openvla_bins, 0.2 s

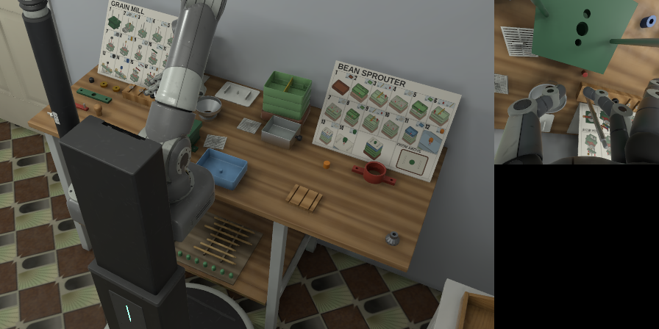R -224 -236 1873, -13 66 74, -97 -23 4, 31, tips 0 -32 176, 30 124 158, 0 22 178, -30 125 157. Base. Camera 1282, 2 -71 -70

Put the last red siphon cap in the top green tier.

108 136 144 129 125 128 43 128 127 128 128 127 128 128 127 128 128 128 128 128 128 128
